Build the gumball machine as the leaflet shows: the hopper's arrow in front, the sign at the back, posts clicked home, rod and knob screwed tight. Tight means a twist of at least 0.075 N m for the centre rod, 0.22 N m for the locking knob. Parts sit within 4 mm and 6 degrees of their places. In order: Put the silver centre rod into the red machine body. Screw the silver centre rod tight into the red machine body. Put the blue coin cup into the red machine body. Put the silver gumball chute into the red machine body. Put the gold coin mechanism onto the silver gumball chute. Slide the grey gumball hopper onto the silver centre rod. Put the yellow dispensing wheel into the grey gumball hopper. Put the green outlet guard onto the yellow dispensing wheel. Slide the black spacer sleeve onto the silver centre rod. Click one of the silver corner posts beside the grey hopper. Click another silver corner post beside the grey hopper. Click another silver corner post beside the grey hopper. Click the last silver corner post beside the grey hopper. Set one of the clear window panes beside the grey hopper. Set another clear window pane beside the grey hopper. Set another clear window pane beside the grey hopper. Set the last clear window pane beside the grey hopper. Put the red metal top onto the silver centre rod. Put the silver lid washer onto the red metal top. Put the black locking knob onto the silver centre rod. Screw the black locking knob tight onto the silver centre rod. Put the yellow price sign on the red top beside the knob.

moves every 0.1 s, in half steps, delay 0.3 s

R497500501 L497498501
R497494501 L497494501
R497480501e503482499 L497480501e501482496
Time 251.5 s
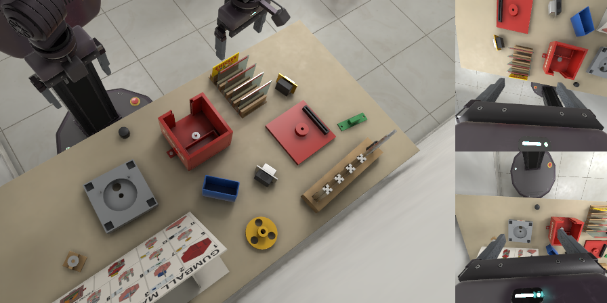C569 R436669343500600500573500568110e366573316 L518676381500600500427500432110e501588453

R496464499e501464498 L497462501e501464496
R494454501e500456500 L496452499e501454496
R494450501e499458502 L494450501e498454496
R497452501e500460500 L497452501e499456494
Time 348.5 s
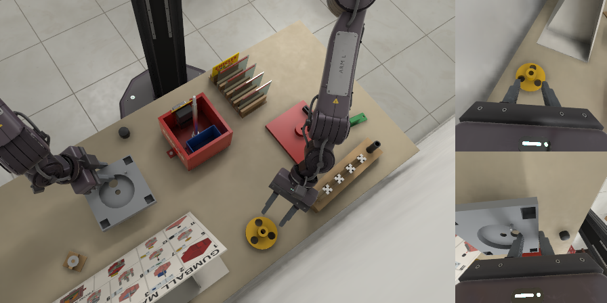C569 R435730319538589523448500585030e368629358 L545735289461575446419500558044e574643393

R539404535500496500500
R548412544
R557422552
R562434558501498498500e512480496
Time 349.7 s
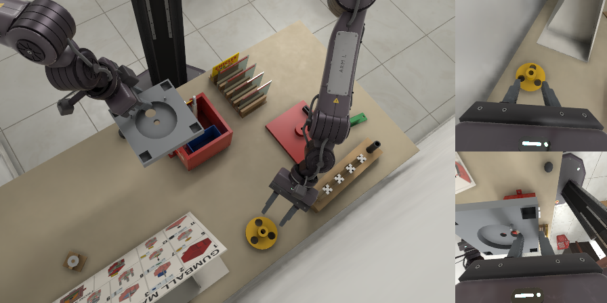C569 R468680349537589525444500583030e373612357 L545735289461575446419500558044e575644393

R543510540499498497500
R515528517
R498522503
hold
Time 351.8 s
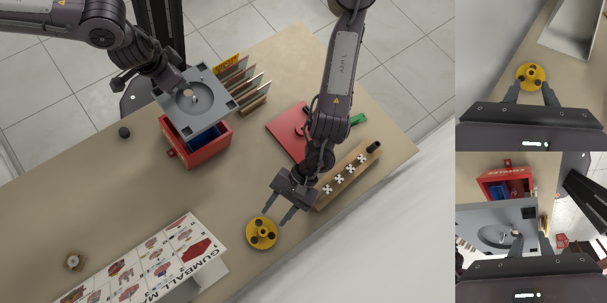C569 R485691364537589526442500582030e385618351 L545735289461575446419500558044e575644393

hold
R496498502
Re499494502
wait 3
R497500501
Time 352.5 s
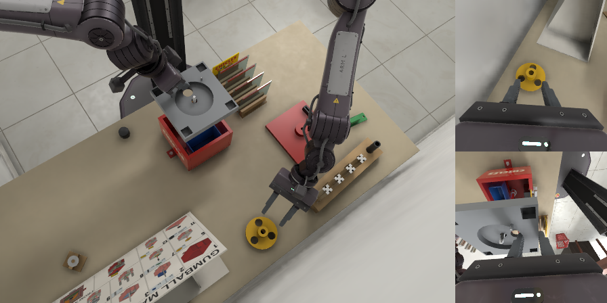C569 R484691364537589526442500582030e385617351 L545735289461575446419500558044e575644393

R497504501
R497506501
R499508502
R498506503
R496502502
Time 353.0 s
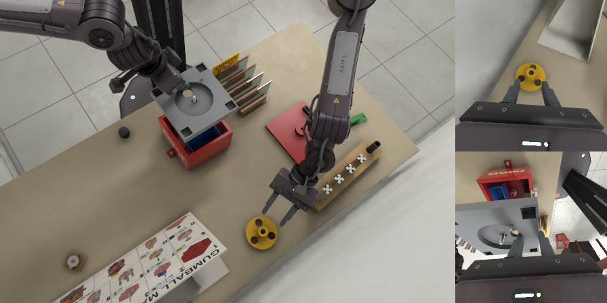C569 R484692364537589526442500582030e385618351 L545735289461575446419500558044e575644393

hold
hold
hold
R499512502
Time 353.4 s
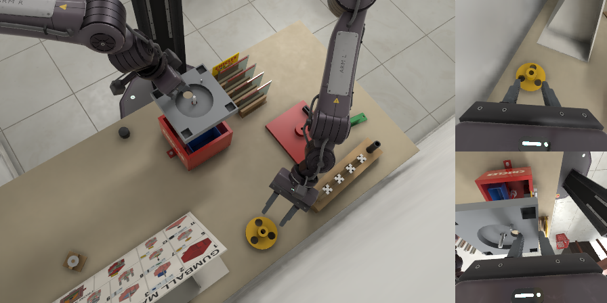C569 R484693364537589526442500582030e385619351 L545735289461575446419500558044e575644393

R499528502
R498546503
R497558501
R497562501
R496562502e508528496
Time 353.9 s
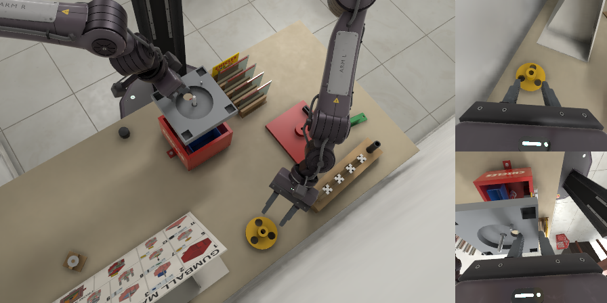C569 R484698364537589526442500582030e385622350 L545735289461575446419500558044e575644393

R498560503e511524495
R499556502
R497542501
R497526501
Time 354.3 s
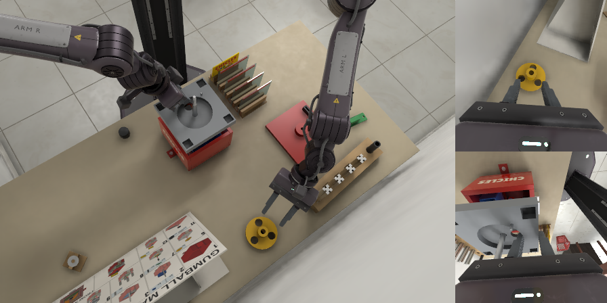C569 R484712364537589526442500582030e387629349 L545735289461575446419500558044e575644393

R497516501
R498512503
hold
hold
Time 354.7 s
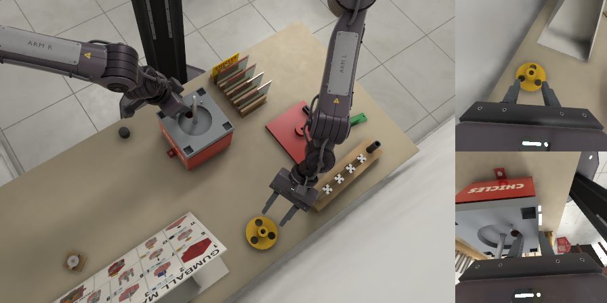C569 R484721364537589526442500582030e389633349 L545735289461575446419500558044e575644393

R497500501500500500511
hold
hold
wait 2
R498498503
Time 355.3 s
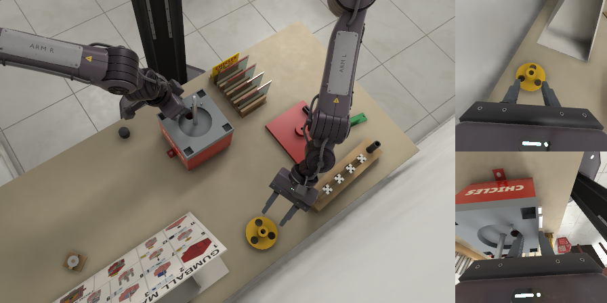C569 R484722364537589526442500582030e389633349 L545735289461575446419500558044e575644393

hold
hold
hold
R497484501500500500529 L489510491
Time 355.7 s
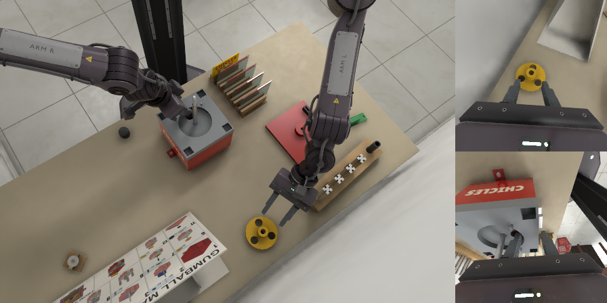C569 R484723364537589526442500582041e389633349 L545735289461575446419500558044e575644393

R490470501 L482524481
R461462493497500505500 L473538472500498500500
R428458488492500512500 L472544467
R407458484487500516500e450454522 L476536474
R397460482485500519500e449448526 L484522484500500500460
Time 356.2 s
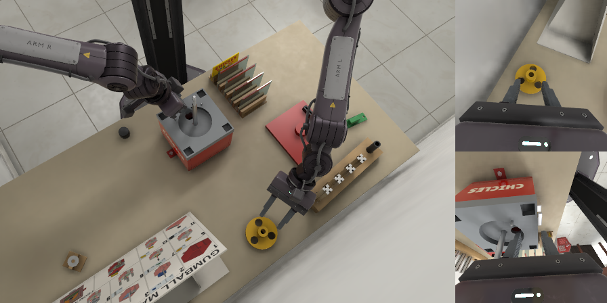C569 R483718363536589526442500582056e385630350 L543739285461575446419500558044e569648389

R394462482484500523500 L492508494500500500460
R391464483482500527500 L496500502500500500460
R391466480482500527500
R392468478483500525500e461456537 L501498503500500500464
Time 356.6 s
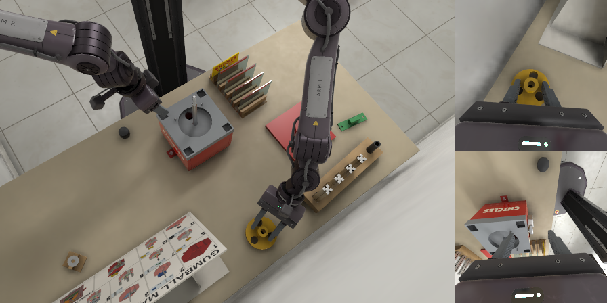C569 R462709359525595516442501582070e373619356 L538747280461575446419500558044e560653384

R391472480487500523500e462452542
R400478481489500519500e461456544
R433500489e477480528
R469520496
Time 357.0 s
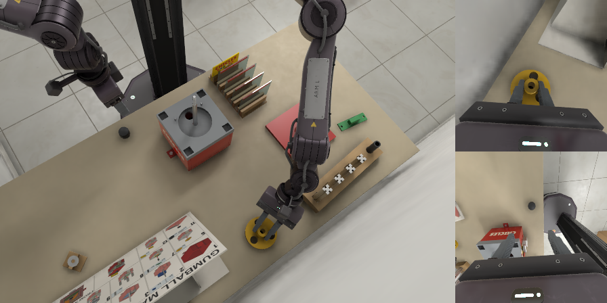C569 R438702354507600503442501582070e362610365 L538747280461575446419500558027e560654384

R489518498499500502500
R499506502
hold
hold
